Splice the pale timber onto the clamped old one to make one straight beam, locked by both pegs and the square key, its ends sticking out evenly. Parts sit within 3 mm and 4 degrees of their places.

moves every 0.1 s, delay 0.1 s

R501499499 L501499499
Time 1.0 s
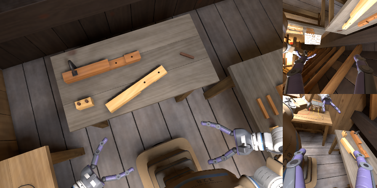C578 R567691240417555496482480596126t500426646i500574647e670681260 L482693228569532565430506572126t500575646i500426647e428710144

B502502500
B507509501
B513518503
B519527504
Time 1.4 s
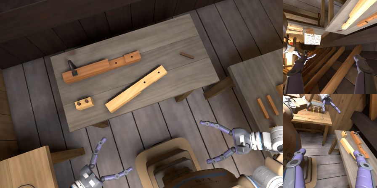C578 R565691241416555495482480596126t500426646i500574647e668681261 L479692228569532565430505571126t500575646i500426647e426710145

B525534504
B530540505
B534546506
B538551507
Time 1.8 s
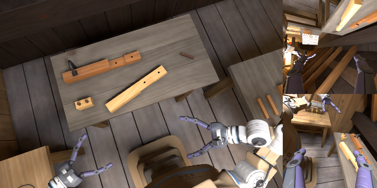C578 R544691246417555494480481596126t500426646i500574647e649681266 L459693232568532566429506570126t500575646i500426647e409710147

B539553507
B539553507
B538551507
B537550507
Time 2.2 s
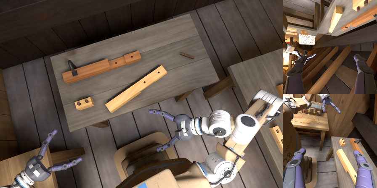C578 R514691252417555492478481596126t500426646i500574647e620681274 L429693236567532567428506569126t500575646i500426647e382710150

B533544506
B529539505
B524533504
B518525503
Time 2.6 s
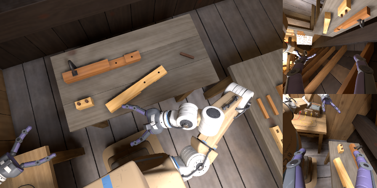C578 R490691257417555491477481595126t500426646i500574647e594681281 L405693239566532568427506568126t500575646i500426647e359710153

B513517502
hold
hold
hold
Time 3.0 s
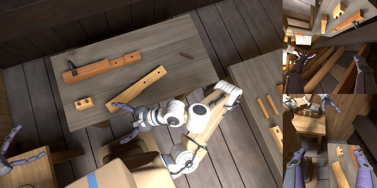C578 R483691258417555491476481595126t500426646i500574647e585681283 L398693240565532569426506567126t500575646i500426647e350710154

hold
hold
hold
hold
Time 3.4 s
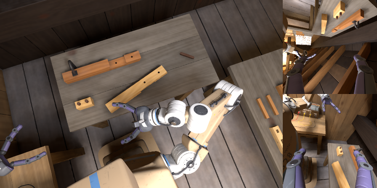C578 R483691258417555491476481595126t500426646i500574647e584681284 L398693240565532569426506567126t500575646i500426647e350710154

hold
R500504508487511495500t500510500i500490500 L491508508497501504500t500489500i500511500
R498509517473523490500t500512500i500488500 L480518517493501509500t500488500i500512500
R496512521467529487500t500511500i500489500 L477525519491502511500t500489500i500511500e497479522
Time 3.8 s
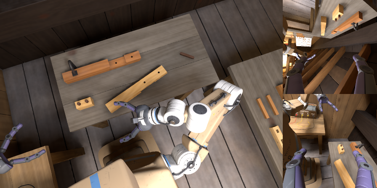C578 R483693261419558492487495599121t500431647i500568647e584681284 L395696243565537567427505568121t500569647i500432647e350709155

R496513521466532487500t500508499i500490499 L478529515490502513500t500492499i500510499e499477518
R497513520466535487500t500506500i500489500e487487501 L479531507489501514500t500494500i500511500e500478515
R498513520467537487500t500506500i500489500e492482496 L482532501489502514500t500494500i500511500e500480512
R499514520468539487500t500506500i500490500e491480495 L485534495489502514500t500494500i500512500e501483506
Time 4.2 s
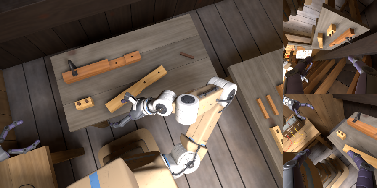C578 R481699270429571496538543582096t500442646i500555647e577677286 L385709248558558557429502570096t500558646i500445647e349701163

R499514520470540488500t500507500i500496500e489481495 L489536489489502514500t500493500i500512500e501485500
R499514519472542489500t500507500i500496500e488482495 L493537481489503513500t500493500i500512500e500489494
R499515517474543490500t500499500i500495500e485482496 L496537475489503513500t500492500i500512500e501493491
R499514516476544491500t500509500i500478498e484482495 L499535472490502512500t500492500i500512500e501495488
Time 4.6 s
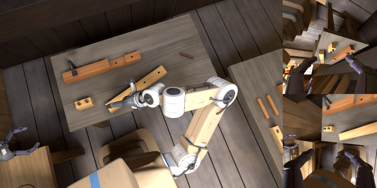C578 R480707279442582500580556519082t500450646i500548647e573668284 L380727242547576544432500573075t500550646i500459647e349694163

R500514516477545491500t500502500i500499500e483482494 L502533471491502510500t500492500i500511500e501496486
R500515515479546491500i500502500e480485496 L503526475493502508500t500492500i500505500e501498489
R500515515481547492500t500499500i500511501e478486496 L503517481495502505500t500490500i500504500e501498494
R500516515482549493500i500506500e477487496 L502509489497501503500t500488500
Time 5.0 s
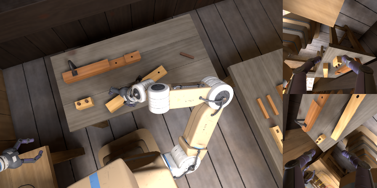C578 R480714287457590506575539447073t500452646i500542647e566661281 L380740231537587534434499575054t500540646i500469647e350693156

R501516513484549493500e476488496 Lt500494499i500513497
R502516512486549494500e476488494 Lt500496500i500501500
R502517512488550494500e475492496 Lt500492498i500511497
R502516510490550495500e474493496 Lt500498500i500495501
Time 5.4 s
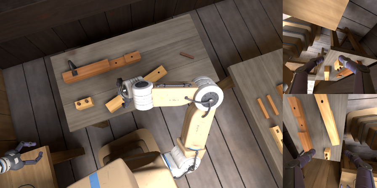C578 R480722293472596510518515403077t500452646i500547647e556656279 L380742229536588532434500575039t500531646i500476646e350693155

R503517509492551495500e473495497
R504517509495551496500e473496496
R504517509497551497500e472497495
R504517508499551497500e471500496
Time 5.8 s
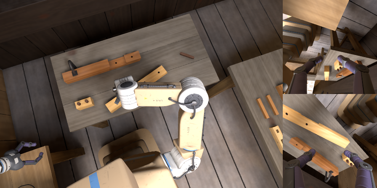C578 R482730298489598514445506417078t500452646i500547647e545653278 L380742229536588532434500575040t500529646i500472646e350693155

R504518507500552497500e470503497
R504518506503551498500e471505498
R505518506505552498500e470507497
R506518505507552499500e471509497
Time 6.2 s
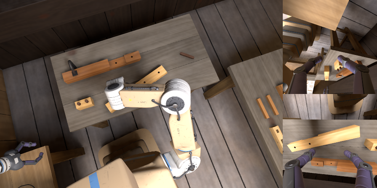C578 R483738301506598518403510479078t500452646i500547647e532654276 L380742229536588532434500575041t500529646i500472646e350693155

R506519504509551500500e471509495
R506519503512550500500e472512497
R506518502513548500500e472514498
R506515501511539500500e477512496
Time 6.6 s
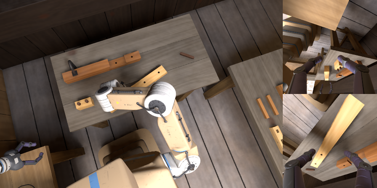C578 R486747303523595521417508555078t500452646i500547647e520658274 L380742229536588532434500575041t500529646i500472646e350693155

R505511500509528500500e483510497
R503505500506515500500
R502500500502505501500
R502499499
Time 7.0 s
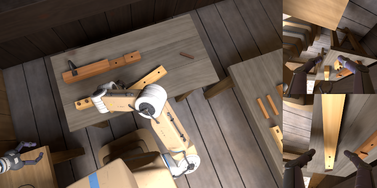C578 R487751304531593522441500581078t500452646i500547647e513662274 L380742229536588532434500575041t500529646i500472646e350693155

hold
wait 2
R502498499 L502498499
L503497499
R502498499
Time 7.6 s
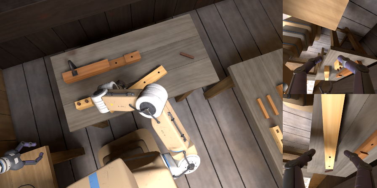C578 R487751304530593522441500581078t500452646i500547647e514662274 L380742229536588532434500575041t500529646i500472646e350693155

hold
hold
hold
R505512503t500512500i500489500
R508525506
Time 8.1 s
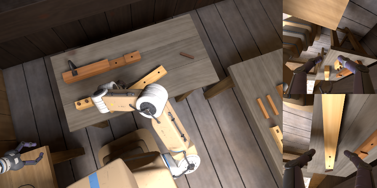C578 R487750304530593522441500581078t500452646i500547647e514662274 L380742229536588532434500575041t500529646i500472646e350693155

R509531507500500499500t500511500i500488500
R508531506t500512500i500488500
R506526503t500503499i500495499
R503517501t500514496i500480495
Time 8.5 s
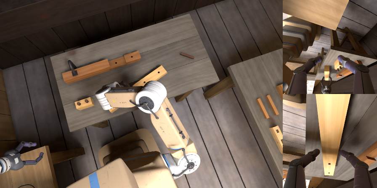C578 R490763307531592522441501581052t500466646i500534647e513670279 L380742229536588532434500575041t500529646i500472646e350693155

R502509500500499501500t500524492i500466487
Rt500532488i500456480
hold
Rt500531488i500456480
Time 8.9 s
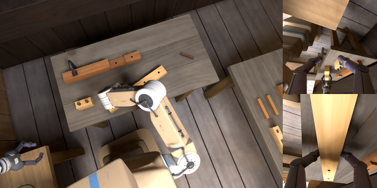C578 R491768307531593522441500580043t500470645i500530646e513673281 L380742229536588532434500575041t500529646i500472646e350693155

hold
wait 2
R501488500500499500500
R501476501500497500500e502484492
R500469504501492500500e505478489
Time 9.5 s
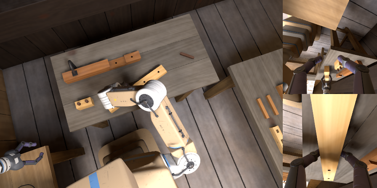C578 R491765307530593522440501580043t500471645i500530646e514672281 L380742229536588532434500575041t500529646i500472646e350693155

R499469505501487500500
R499473505500487500500
R499481505500491500500
R500489503500495500500
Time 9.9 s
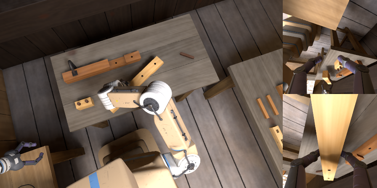C578 R490754310526593527427500569043t500471645i500530646e517663277 L380741229536588532434500575041t500529646i500472646e350693155

hold
hold
hold
B502498499
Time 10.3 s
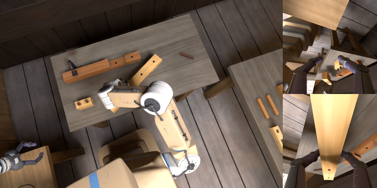C578 R489753311525593528425500566043t500471645i500530646e518662276 L380742229536588532434500575041t500529646i500472646e350693155

B506490497
B511478495
B516467492
B522458489
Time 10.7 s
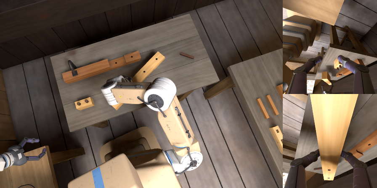C578 R495753316526592528426500567043t500471645i500530646e522662280 L385742236537588531435500576041t500529646i500472646e353693161

R502498500 B525452487
B527448486
B528444486
B528445486
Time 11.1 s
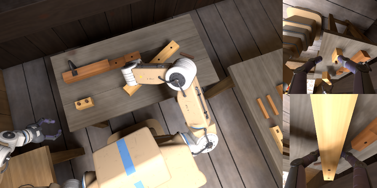C578 R515753336527593527429500570043t500471645i500530646e539662297 L402742260538588530438500579041t500529646i500472646e366693184

L502498499 B526449487
B524454488
B519463490
B514472492
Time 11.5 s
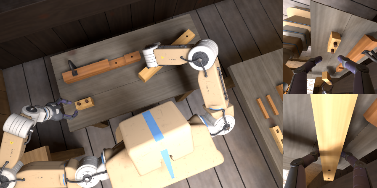C578 R536753354528593526432500573043t500471645i500530646e558662315 L420741282539588528441500581041t500529646i500472646e381693208

B508484496
hold
hold
hold
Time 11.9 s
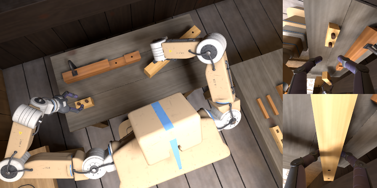C578 R541753358528593525432500574043t500471645i500530646e566662321 L425741288539588528442500582041t500529646i500472646e387693217

hold
hold
hold
hold
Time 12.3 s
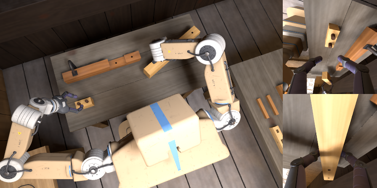C578 R541753358528593525432500574043t500471645i500530646e566662321 L424742288539588528442500581041t500529646i500472646e387693217

R500497498500494500500
R498498497501488500500
R498498497501485500500
R497497497500482500500
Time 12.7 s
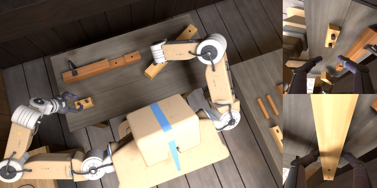C578 R540754357525592529424500565043t500471645i500530646e566661321 L424742287539588528442500581041t500529646i500472646e387693217

R497497497500482500500e509500504
R497497496500481500500
R497497497500481500500
R497497497500482500500
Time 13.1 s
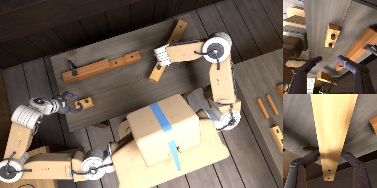C578 R538754357516592535409500541043t500471645i500530646e571660322 L424742287539588528442500581041t500529646i500472646e387693217

R497497497500482500500
R497497497500482501500
R497497496500481501500
R497497497500481500500
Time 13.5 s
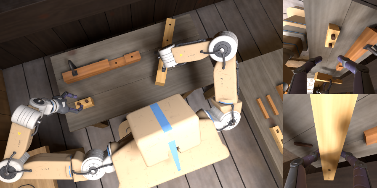C578 R536753356506592538401500515043t500471645i500530646e576659322 L424742287539588528442500581041t500529646i500472646e387693217

R497497498500482500500
R497497498500482500500
R497497497500481500500
R497497498500481500500
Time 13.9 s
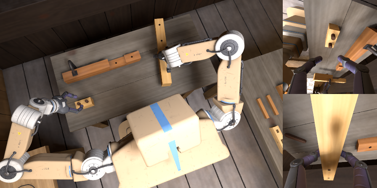C578 R534754355495592538401501486043t500471645i500530646e581658323 L424742287539588528442500581041t500529646i500472646e387693217

R496497499500482501500
R496497500500482501500e515509507
R496497501500482500500
R496497503500481500500
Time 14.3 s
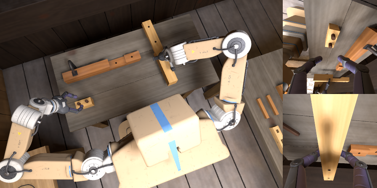C578 R531753355484592535409500459043t500471645i500530646e588660325 L424742287539588528442500581041t500529646i500472646e387693217

R495497503500481500500
R495497503500482500500
R494497504500481501500
R495497505500481501500
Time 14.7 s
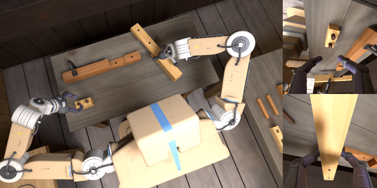C578 R528753357476593529424500435043t500471645i500530646e593663327 L424742287539588528442500581041t500529646i500472646e387693217

R495497506501481500500e507512507
R494496506501482500500e504512507
R494497506500482501500e500508504
R494497506500482501500e498505503
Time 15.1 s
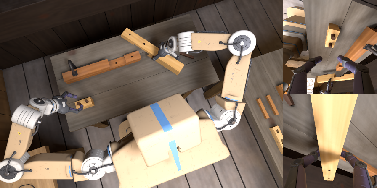C578 R524753360468592521446500416043t500471645i500530646e596667329 L424742287539588528442500581041t500529646i500472646e387693217

R494497506500482501500e495505503
R493496506501482500500e494508505
R493497507501481500500e492511506
R493497507500481501500
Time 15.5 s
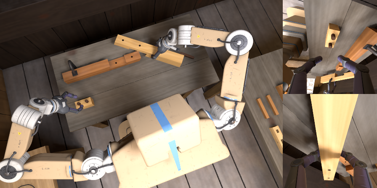C578 R521753363464592512471501404043t500471645i500530646e595669331 L424742287539588528442500581041t500529646i500472646e387693217

R493497507500481501500
R493497507501481500500
R493498507501482500500
R494500507501482500500e479510504
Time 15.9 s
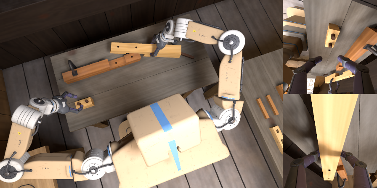C578 R517754366462592501499500400043t500471645i500530646e590672332 L424742287539588528442500581041t500529646i500472646e387693217

R493503506500482501500
R494504505500483501500
R496504504501485500500
R497503503501489500500
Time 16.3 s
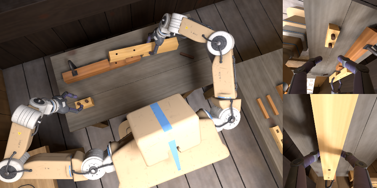C578 R514756369463592490526500403043t500471645i500530646e582676333 L424742287539588528442500581041t500529646i500472646e387693217

hold
R501498500
R502497499500500500500
hold
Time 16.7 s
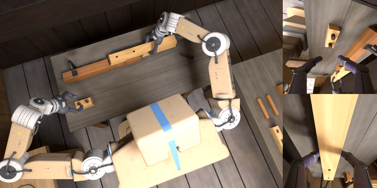C578 R513757369464592488533501406043t500471645i500530646e577678333 L424742287539588528442500581041t500529646i500472646e387693217

hold
hold
hold
hold
R503498498
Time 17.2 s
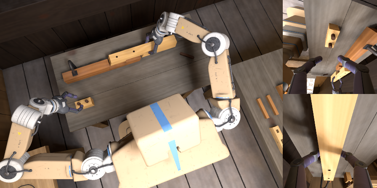C578 R513757369464592488533500406043t500471645i500530646e577678333 L424742287539588528442500581041t500529646i500472646e387693217

hold
R502497499
hold
hold
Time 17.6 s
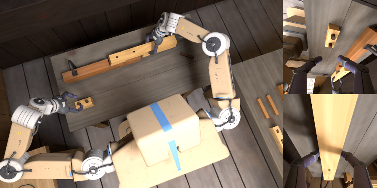C578 R513757369464592488533500406043t500471645i500530646e577678333 L424742287539588528442500581041t500529646i500472646e387693217

R499507499499499500500
R496516498
R496518498
R498514498
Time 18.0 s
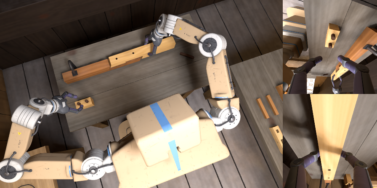C578 R512763369464592486534499406043t500471645i500530646e575681334 L424742287539588528442500581041t500529646i500472646e387693217

R498510497500500501500
R498505497
R497501497
R496499497
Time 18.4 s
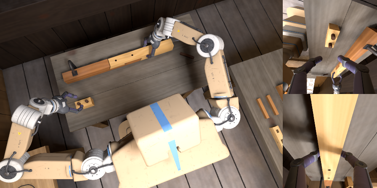C578 R510768368464592486534499406043t500471645i500530646e574685335 L424742287539588528442500581041t500529646i500472646e387693217

R497498497
hold
hold
hold
R500499498t500516496i500475493 L505512502t500496500i500505500
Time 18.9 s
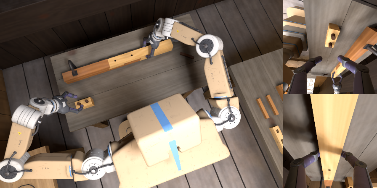C578 R509768368464592487534500406043t500471645i500530646e573685335 L424742287539588528442500581041t500529646i500472646e387693217

R501499499t500499500i500499500 L508526506500501500500e499505506
Rt500498500i500502500 L509533507t500496500e500506508
R501499499t500496500i500504500 L509532507t500496500i500505500e500506508
Rt500489500i500509500 L507527504t500496500i500504500e500507506
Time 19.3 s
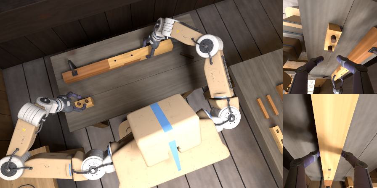C578 R509768368463592486534500406047t500469645i500533646e573685335 L427751290539588527443500582033t500526646i500476646e386695218

Rt500487500i500512500 L504519501t500496500i500504500
Rt500491500i500509500 L502509500t500496500i500504500
Ri500504500 L502502499t500496500i500504500
L502499499500500500500t500496500i500504500
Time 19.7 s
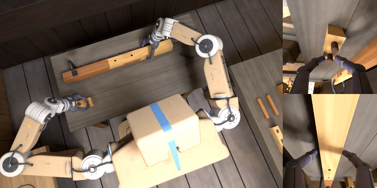C578 R509768368464592486534499406067t500458645i500542646e573685335 L428760291539588527443500582025t500521646i500480646e386697220

Ri500499500 Lt500496500i500504500
Lt500496500i500504500
Lt500496500i500504500
Lt500496500i500505500
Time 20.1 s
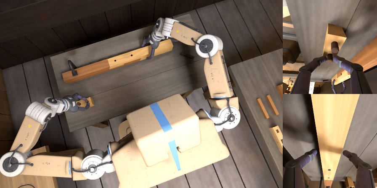C578 R509768368464592486534499406070t500457645i500543646e573685335 L429761291540588527443500582015t500516646i500485646e386697220

Lt500495498i500509497
Lt500484492i500525487
Lt500474485i500538475
Lt500473484i500539473
